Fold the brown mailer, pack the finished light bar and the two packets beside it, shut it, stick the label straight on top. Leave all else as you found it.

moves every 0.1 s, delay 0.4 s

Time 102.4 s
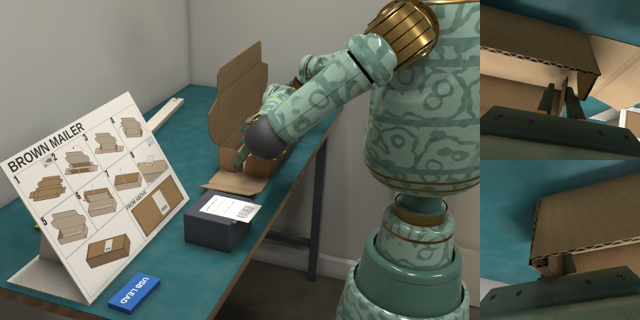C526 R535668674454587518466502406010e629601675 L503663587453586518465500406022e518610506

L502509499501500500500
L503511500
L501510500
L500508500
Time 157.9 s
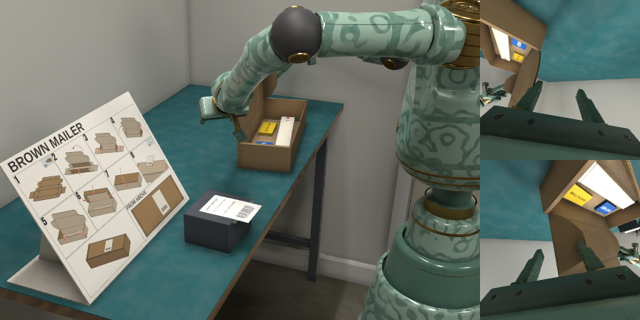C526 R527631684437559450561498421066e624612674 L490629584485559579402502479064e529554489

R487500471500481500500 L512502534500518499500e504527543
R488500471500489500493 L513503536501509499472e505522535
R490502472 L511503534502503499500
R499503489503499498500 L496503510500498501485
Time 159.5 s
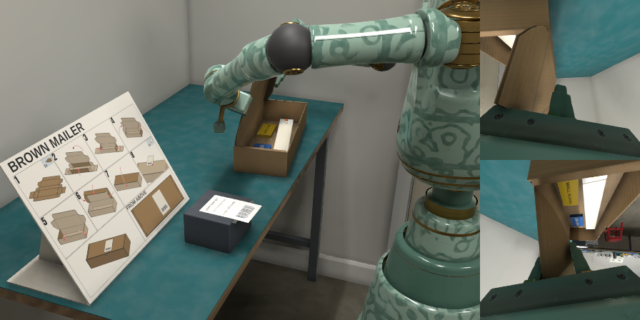C526 R528632663454554429589533468037e612611669 L502629600511555583411468533000e527564502

R502509497504500508500 L504510500508501511500
hold
hold
hold
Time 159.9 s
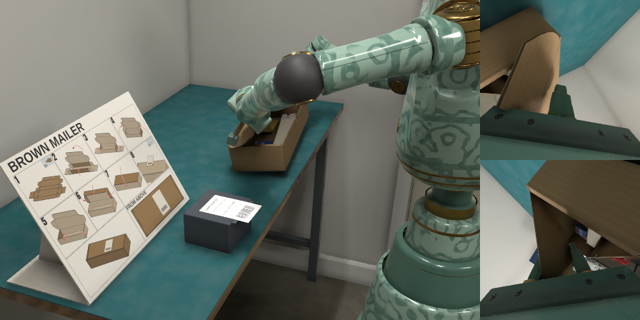C526 R534638660435542436569568475038e627626656 L509634597492546588430435528000e531574488

hold
R500502500500500499500 L501502502503502501500
R504503501500500500500 L504499499501500500500
R506505502 L506497498501500500500
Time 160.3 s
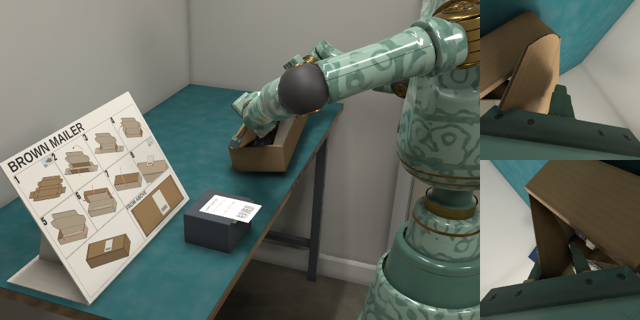C526 R535639660433539437565573477039e629628653 L509635597489544589433430526000e532578485

R507507502 L506496495502501499500
R505506501 L497495486501501495500
R502503500 L494496486500501494500
hold
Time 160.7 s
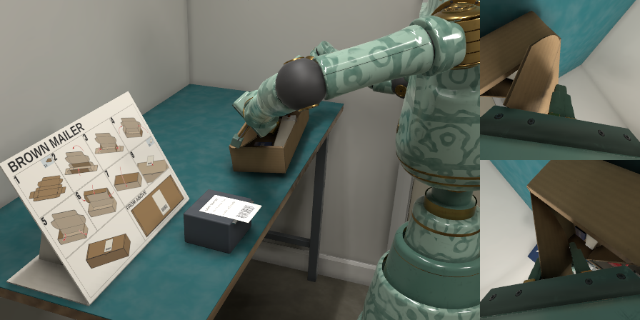C526 R536640660433539436564573478037e630628653 L510635596488546588433431527000e532575485

hold
R500500500500500500500
hold
hold
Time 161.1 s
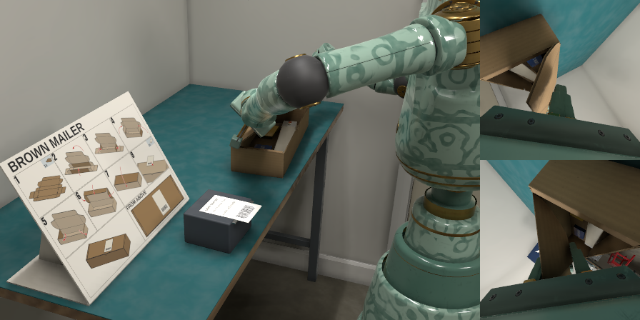C526 R537641661433539437565573478038e631629653 L510633591491547588429435527000e532573482

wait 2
L500499499
L497498495499500497500
R501501500499501500500 L493497489498500494510
L485494477497500488506
R500500500499500499500 L480493467495500483500
R498495500498497495500 L475493462494499480508
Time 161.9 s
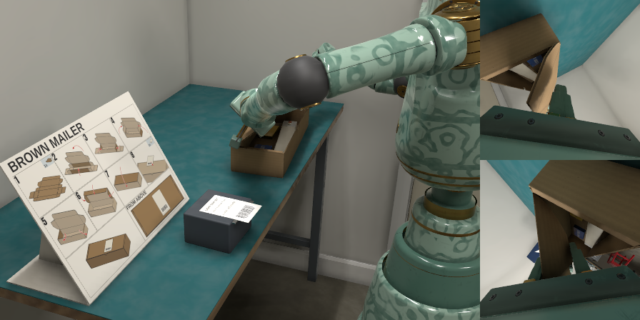C526 R537641661434540436565573478038e631628653 L510633592492546588429435527000e532573482

R495490501496494490500 L476495463495499480514
R493488502495494487500 L479496469497494482500
R492489502495497485500 L485497476498488485505
R492490502496499485500 L491499485499479487500
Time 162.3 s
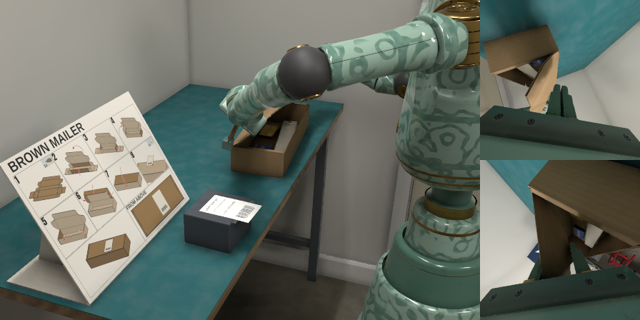C526 R537641661434539436565573477038e631628653 L504631583499551586420448530002e532567479

R494492502497500488500 L496500492500478491500
R497495502498500494500 L499500496501487496500
hold
hold
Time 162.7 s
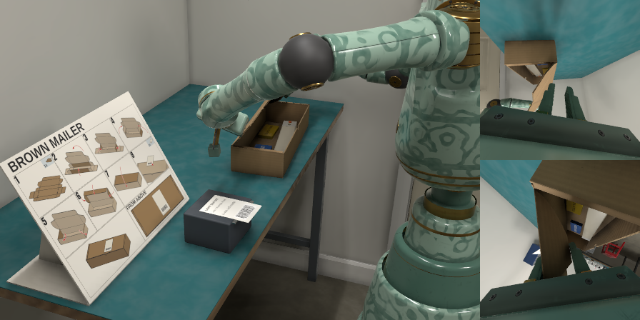C526 R535637661446546430578558478037e625622662 L496630570505554584407472524021e533562476

hold
R499499500500500499500 L500500500500497499500
R497497501500500496500 L500500499500493498505
R494495502498500491500 L500500498501483496500
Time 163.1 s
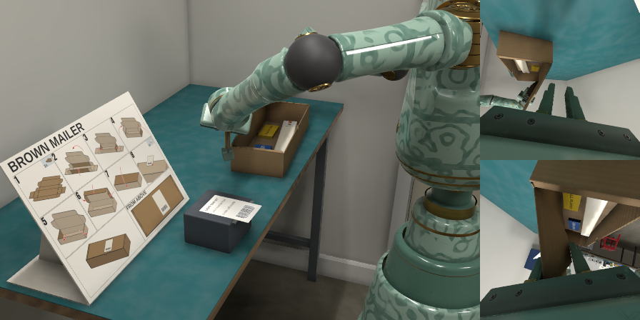C526 R533636661452550428584548477037e622618666 L494630567493553584402480504021e535561472

R492494502496500487500 L500501496502474495505
R491494503496500485500 L501501495502468494500
R490494503496500484500 L501501495502467493505
R489494503496500484500 L501502495502467493500
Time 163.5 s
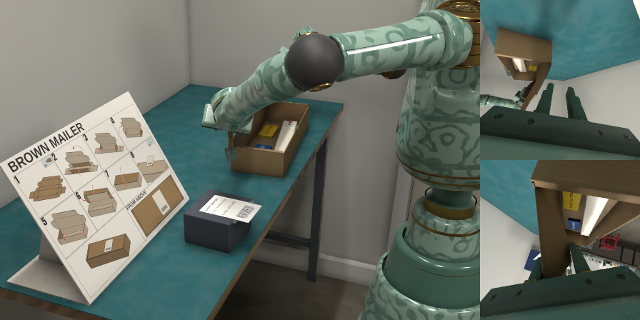C526 R532635662454551428586545477037e621617667 L494630567488554584402481497026e535561471

R489495503496500484500 L501502494501467494505
R489495503496500484500 L502502493501467494500e497515509
R490495502497500485500 L503501493501469495500e495514514
R494497501498500491500 L502501496501480497500e496510512
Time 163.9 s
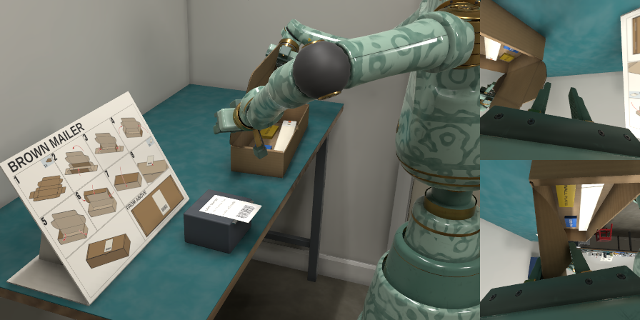C526 R528633663466555424594523475037e612609671 L495630566457554573411492454035e537563466

R498498500 L501500498
hold
hold
R501500500500499499496 L491500506
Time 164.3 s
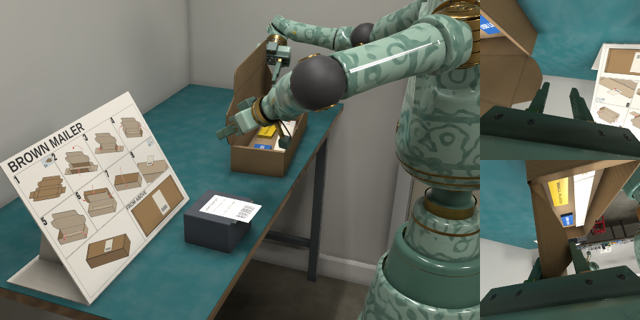C526 R524631664478557421597501474037e599598671 L496631563435558549439500420040e537569469

R501502500 L482500513
L477500517500501500500
L477499517
L479499514500501500500e492494518
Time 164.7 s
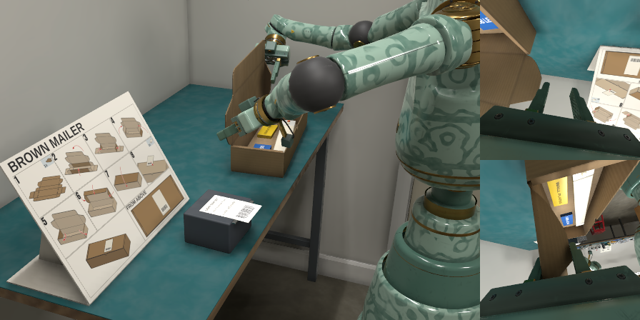C526 R523631664478557421596501474037e598597671 L495631563434558548442500419040e536570470

L484499511
L496499509500501500500
L508499508500501500504
L513499505
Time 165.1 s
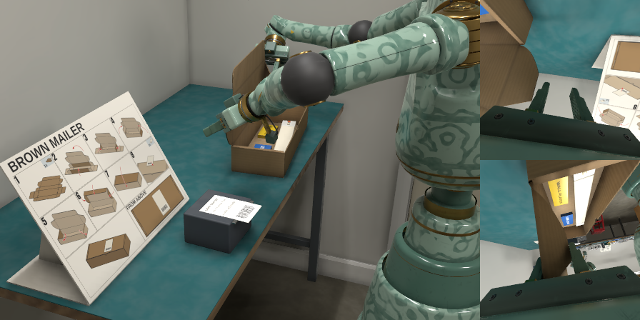C526 R523631664478557421597501474035e597596671 L486632570434558548441500419040e533570477

L513500504500500500507
L513500504
L514500504500500500512
L515499504500503500500
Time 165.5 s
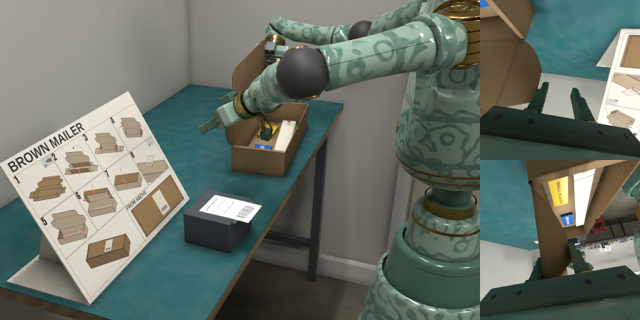C526 R523631664478557421597501474035e597597671 L485631573435558549440500420043e532569481

L515499505500507500507
L514497507500513500500
L514496510500520500503e500487494
L512495513501523500500e499483497
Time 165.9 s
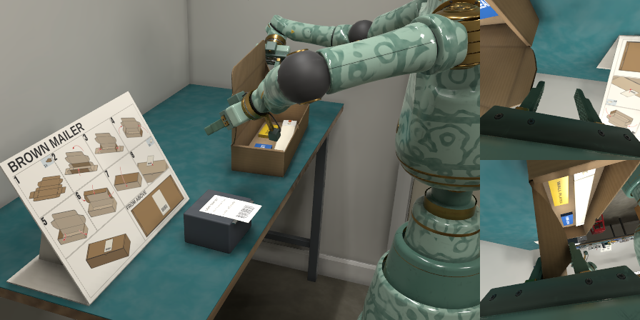C526 R524631665478557421596500473035e597596671 L490632573435558549439500420059e532570480

L510496514501524500500
L508498515500524500500
L507499515500525500500
L507499517500525499500
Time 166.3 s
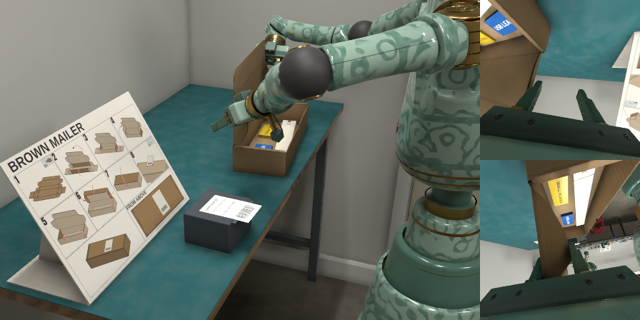C526 R523631664478557421597500474035e597597671 L495631577447558562423499436067e532568478

L506499516500523499500
L504499510500514500500
L502499504
hold
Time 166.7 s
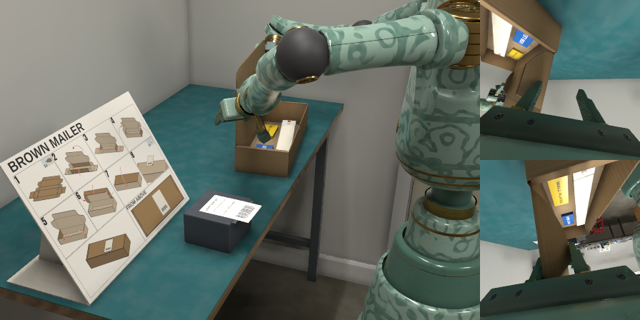C526 R523631664479557420597500475035e597596671 L498630583472557577406499466067e531561481

hold
L506498507500507499483
L510498513500514499471
L511498517501518500500
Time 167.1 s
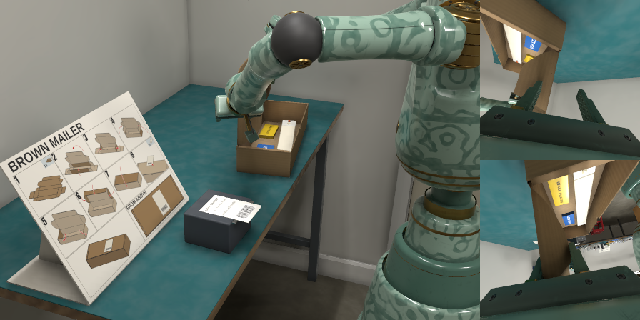C526 R523631664479557420597500475035e597596671 L500630586486558580401499483067e529556487

L511499517501518500492
L510499517500518499500
L509499519500516499497
L507500520500511500500
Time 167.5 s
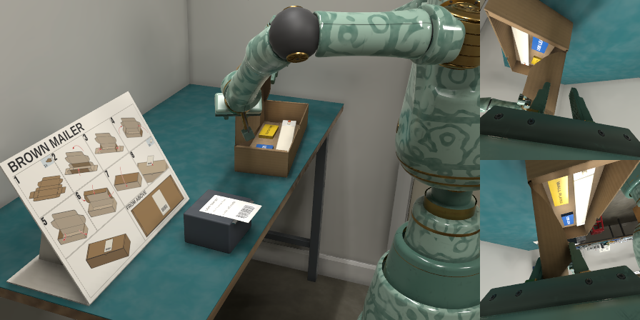C526 R523631664479557420597500475035e597596671 L502630589497558581400500496038e529554491

L506500520500505500496
L505500517
L505500514500500500486
L502500509
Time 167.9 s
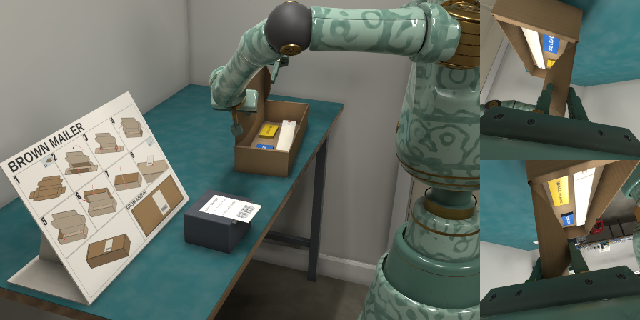C526 R523631664479557420597500475035e597596671 L506629596517558580402500520027e527554501

R500500499 L500500505501500500489
R499499500501498500500
R498497501501497500500
R499497501501498501500 L500500501500499501500
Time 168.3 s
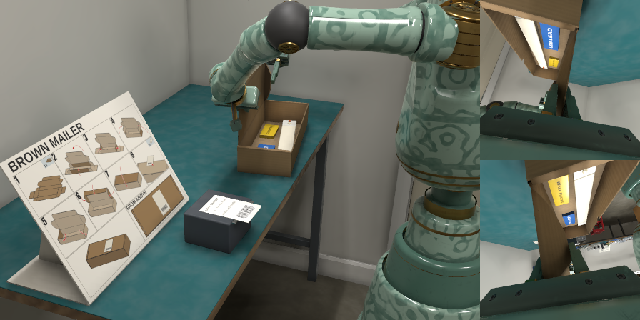C526 R524631664479557421597500475035e597596671 L507629602519558579403500524011e527555508

R501498500501500503500 L500500500501500503500
R504499500502501507500 L500500499502501507500
R506500499503502510500 L499501499503502510500
R508501499504504513500 L499501498503503513500
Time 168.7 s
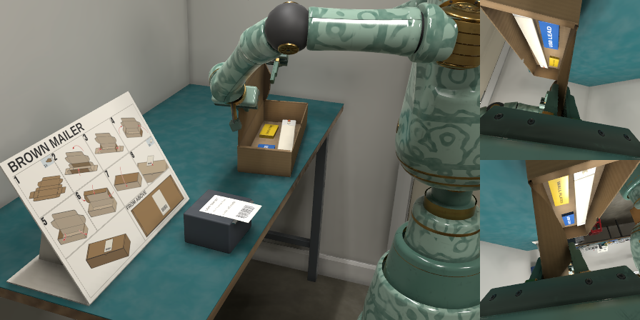C526 R523631665481557420597500477034e595595671 L507629603519557580403499524009e527556509

R509503498504505515500 L498502496504503515500
R510504498505505517500 L498503495505503517500
R510505498505504517500 L497504494506503517500
R510505498505504516500 L496505494506503516500
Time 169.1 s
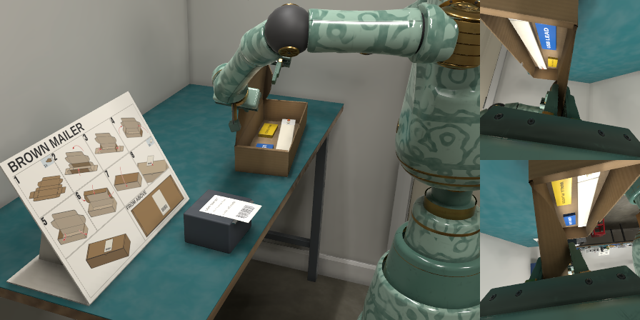C526 R525631664474557422596512476034e601599672 L507630603515557581404488526009e527556507

R509505499504504515500 L496506494506502514500
R507505500503504512500 L496505494504501511500
R505504500502503508500 L496505495503500509500
R502503500501502504500 L495503496
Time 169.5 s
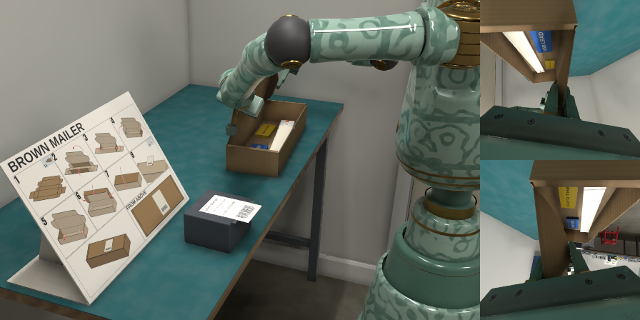C526 R528633663457554428589535472035e615611670 L507631602507554584411465530009e527560501

R501501501500501502500
hold
hold
R504500515500500500503
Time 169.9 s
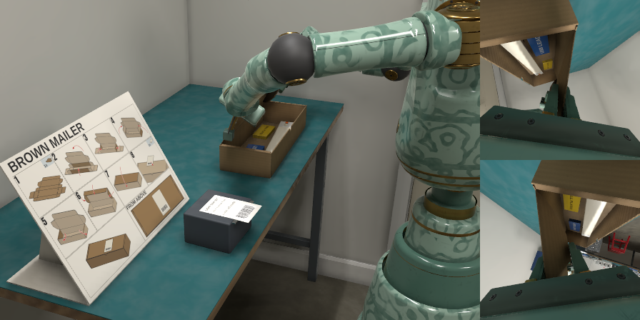C526 R531635662446550433582549471035e623618666 L506633601503550587419451531009e528567496

R508500530500500500507
R511499542500500501500
R515497540501500500500e500487515
R527490524506504493500
R539484503512508486487
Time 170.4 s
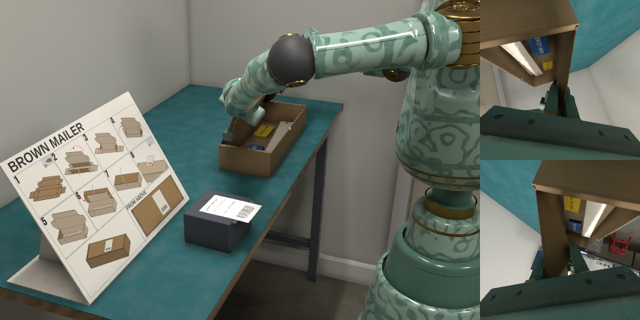C526 R531635663446550433582550471035e624618666 L506633601503550587419450531009e528568496

R544480483516510482500
R541480468518510481481e547484517
R524486452516508484500e523486512
R505493440514506488496e496493506
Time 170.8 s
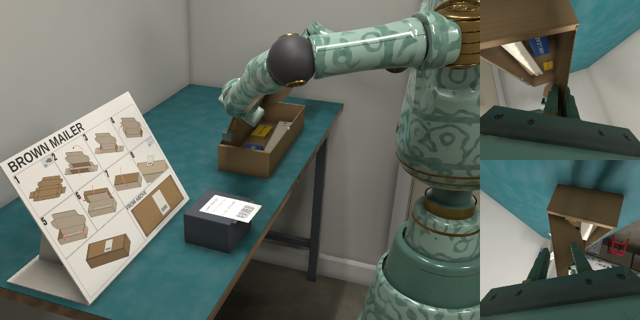C526 R538634678446554436582548471041e627614673 L506633601502550587419451531009e528567495

R492498434512505491500e474499501
R487500433512504493500e460502497
R486500434511504494500e448503491
R486500435511504494490e440501484
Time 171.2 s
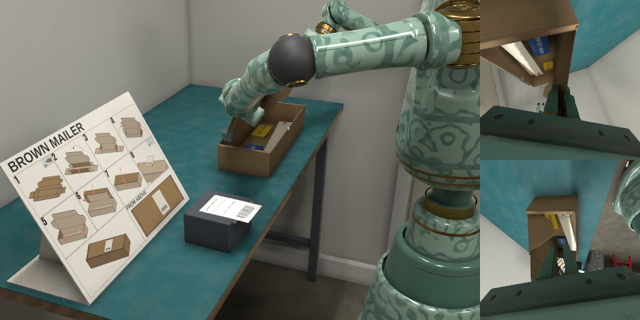C526 R553626667454579459588535469015e645609680 L506633600502550587419450531009e528568495

R486500436511504494500e435499477
R485503438511504495500e435496471
R481513450508503497500e451503466
R476524465506502499500e472513464
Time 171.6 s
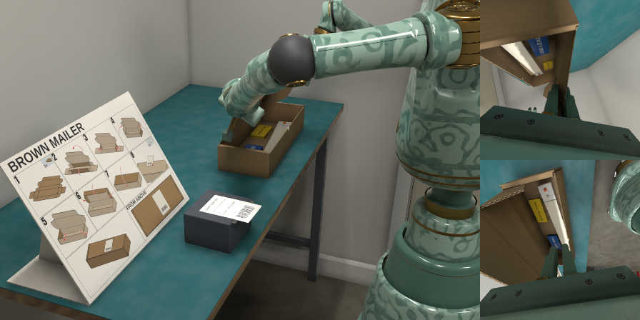C526 R550627640462590478590531469011e630609678 L506633600502550587419450531009e528567495

R473534480503501502500
R472538490502500504500
R474538496501500504500
R477536498501500504500
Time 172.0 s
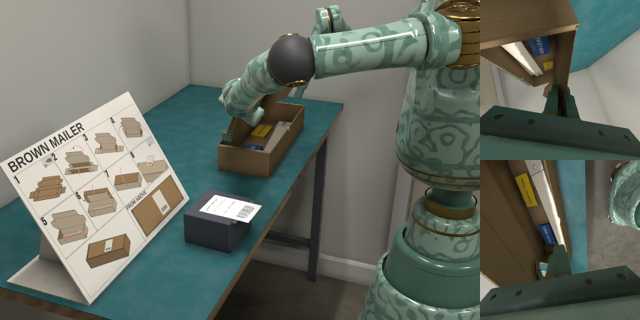C526 R543629616467594494590530468000e605609666 L506633600502550587419450531009e528567495

R482534501
R486531504
R490526505
R493522504
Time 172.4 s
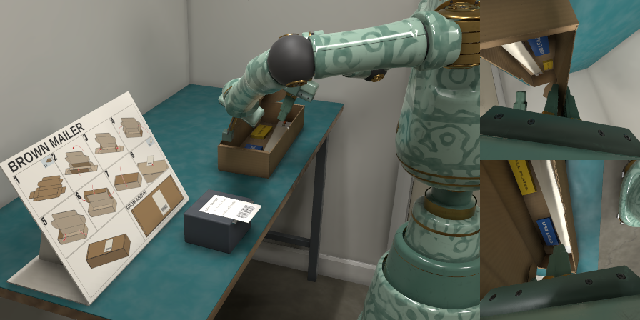C526 R532644610464593499589534469000e603616655 L506633600502550587419450531009e528567495

R496515502
R498508501
R499503501
hold
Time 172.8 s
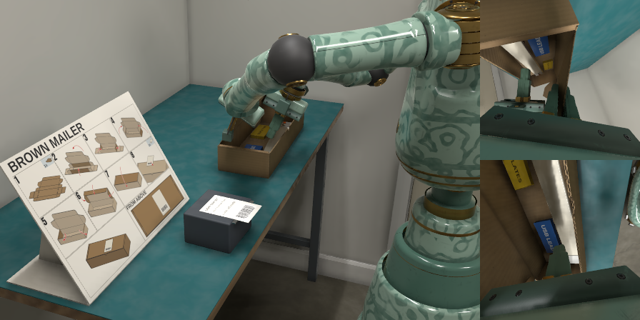C526 R525656610462593499588536469000e603618652 L506633600502550587419450531009e528567495

hold
hold
R499504500
R496513500
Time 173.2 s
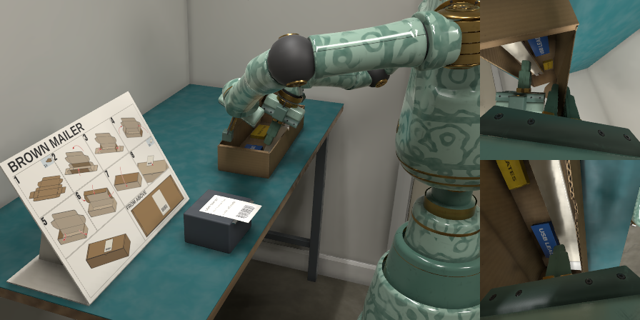C526 R524660611462593499588536469000e604619651 L506633600502550587419450531009e528567495

R495517500
R496513501
R498507501
hold
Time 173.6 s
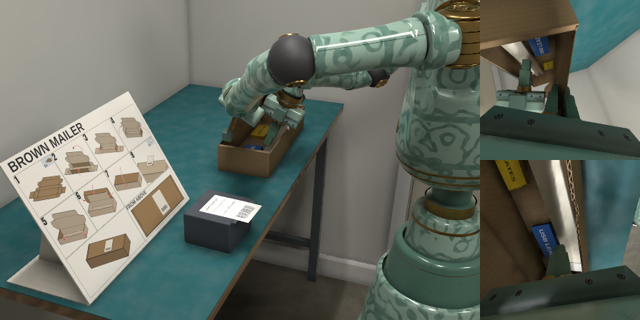C526 R524662611462593499588536469000e604619651 L506633600502550587419450531009e528567495

R499504501
R499503501 L498501499500500500500
R498502501
R497501502
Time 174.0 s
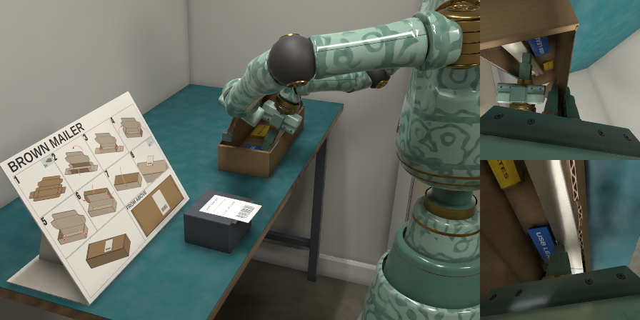C526 R522666611462592499588536469000e604619650 L506633600502550587419450531009e528568495

R495501503
R494501503
R495500502
R496500502
hold
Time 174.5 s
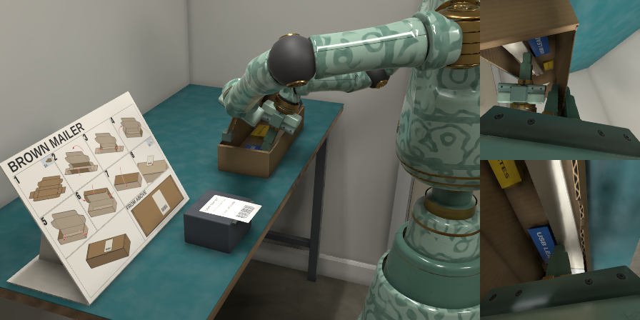C526 R522666611462593499588536469000e603619650 L506633600502550587419450531009e528568495

R498500501
R499500500
hold
hold
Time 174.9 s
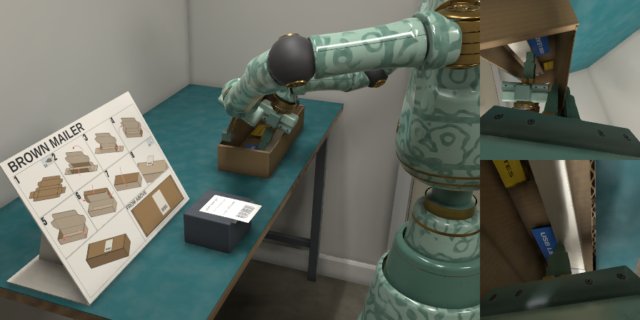C526 R520666612462593499588536469000e602618650 L506633600502550587419450531009e528568495

R504488498500499500500
R508476496
R515464494
R522459492500500501500
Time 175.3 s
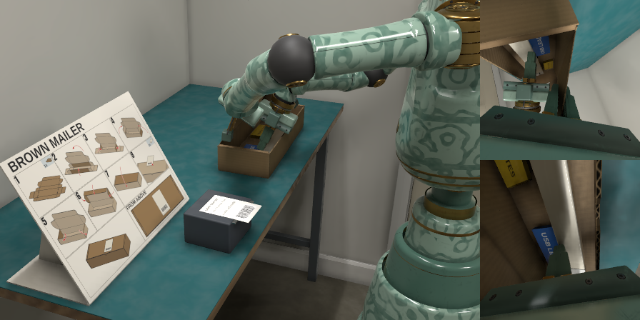C526 R519666613462593499588536469000e602618650 L506633600502550587419450531009e528568495

R528456488498499503500
R532455484496498505500 L499501498500499501500
R536454480494496508500 L502503498501499504500
R538452478493495509514 L504504497503499507500
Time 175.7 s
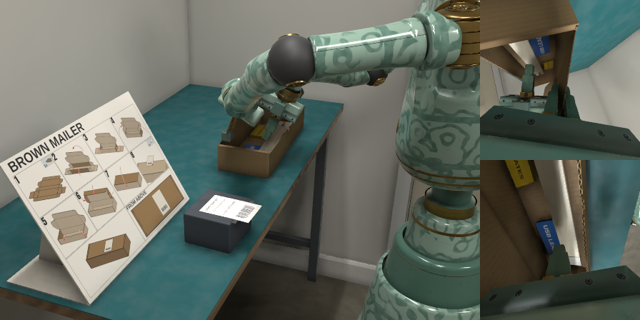C526 R524655611462592498588536470000e602617652 L506633600503550587419450531009e528568495

R530447479493495507500 L506506496504499510500
R518441482493496503524 L507508496505500512500
R500441488492497497500 L506508496505500513500
R485448495492498491504 L505508497504499511500
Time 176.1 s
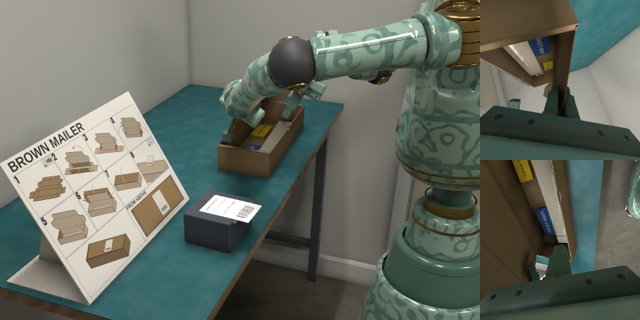C526 R537636604453588490586543471000e607618656 L506633600501549587421447530009e529568495

R469468505493499483500e461459502 L503506497503499508500
R459488511493499478500e469469494 L501504498502499505500
R460505513494500480500e478482489
R467513511496500486500e485492487 L498502499
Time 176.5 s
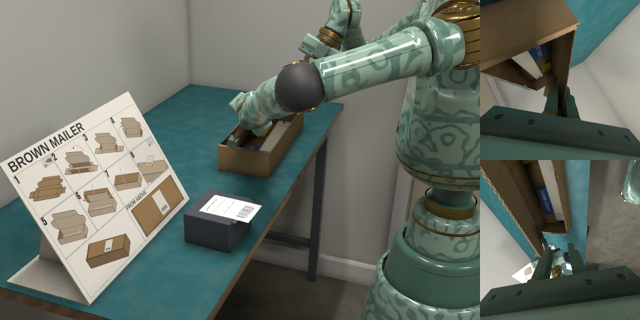C526 R542613598452585479586541470034e599611659 L509635599493542590431432526009e531578488

R478518508498500492500e494503488
R486519505499500497503
R493515503500501500500
R497509501
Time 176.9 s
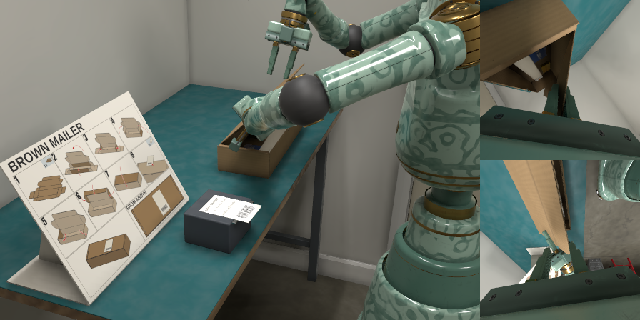C526 R527609602477593471594513468034e586597657 L510636599490540591435428525009e534583486

hold
R499501500
hold
hold
